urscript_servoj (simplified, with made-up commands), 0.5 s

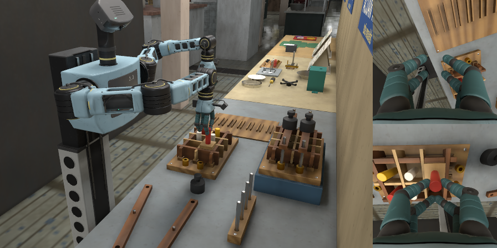R joints 95 -13 -90 72 -86 91 -5, 391 150 146, 1 -2 -100, -1 -100 2, 16, tips 18 -15 131, 19 17 131, -19 6 128, -19 -6 128. L joints 79 117 -65 120 -78 101 -16, 272 498 217, 0 0 -100, 94 -35 0, 28, tips 18 22 131, 19 -22 131, -19 -22 131, -19 21 131. Torso joints 683. Base. Camera 796 -1006 693, -36 85 -39, 92 39 0
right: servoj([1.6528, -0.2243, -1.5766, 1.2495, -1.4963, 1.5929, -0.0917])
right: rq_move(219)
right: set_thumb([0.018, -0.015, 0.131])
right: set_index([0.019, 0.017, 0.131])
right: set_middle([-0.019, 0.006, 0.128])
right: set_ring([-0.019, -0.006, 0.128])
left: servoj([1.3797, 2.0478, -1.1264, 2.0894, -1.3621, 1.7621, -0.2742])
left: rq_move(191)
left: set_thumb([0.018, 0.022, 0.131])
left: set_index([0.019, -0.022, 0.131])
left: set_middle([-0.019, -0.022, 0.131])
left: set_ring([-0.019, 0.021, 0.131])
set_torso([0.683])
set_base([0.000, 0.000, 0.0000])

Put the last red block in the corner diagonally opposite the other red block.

right: servoj([1.6290, -0.2254, -1.6011, 1.2505, -1.5134, 1.5674, -0.0909])
right: rq_move(253)
right: set_thumb([0.018, -0.003, 0.127])
right: set_index([0.019, -0.003, 0.123])
right: set_middle([-0.019, -0.003, 0.124])
right: set_ring([-0.019, 0.003, 0.124])
left: set_thumb([0.018, 0.023, 0.131])
left: set_ring([-0.019, 0.022, 0.131])
set_base([0.000, 0.000, -0.0001])
